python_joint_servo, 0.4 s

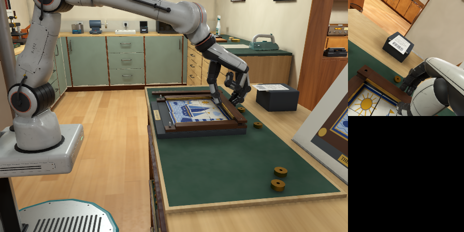R joints 17 16 88 4 47 -39, 715 -141 66, 1 0 -100, 100 0 1, 26, tips 21 43 176, 33 90 177, 8 90 178, -14 61 80, -31 59 72. Torso joints 330. Base. Camera 428 -999 346, 12 93 -36, 99 -13 1
arm.servo_j([0.304, 0.280, 1.538, 0.068, 0.828, -0.676])
arm.gripper.move(0.026)
arm.move_thumb(0.021, 0.043, 0.176)
arm.move_index(0.033, 0.090, 0.177)
arm.move_middle(0.008, 0.090, 0.178)
arm.move_ring(-0.014, 0.061, 0.080)
arm.move_little(-0.031, 0.059, 0.072)
torso.move(0.330)
base.move(0.000, 0.000, 0.000)

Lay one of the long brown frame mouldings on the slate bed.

arm.servo_j([0.302, 0.279, 1.543, 0.067, 0.822, -0.668])
arm.gripper.move(0.011)
arm.move_thumb(0.026, 0.069, 0.168)
arm.move_index(0.032, 0.078, 0.174)
arm.move_middle(0.008, 0.077, 0.172)
arm.move_ring(-0.014, 0.061, 0.079)
arm.move_little(-0.030, 0.059, 0.072)
